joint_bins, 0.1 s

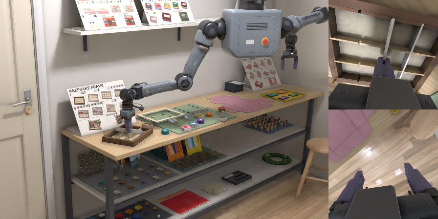R joints -36 106 15 102 -66 9 111, 389 -533 304, 0 0 -100, 0 -100 0, 94. L joints 3 19 83 66 34 -86 -67, 51 727 53, -2 -3 -100, 77 -64 0, 3. Torso joints 669. Base. Camera -2386 1228 908, 92 -27 -28, -28 -96 1

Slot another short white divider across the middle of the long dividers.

128 128 128 128 128 128 128 255 129 128 129 128 128 129 128 1 128 128 128 128
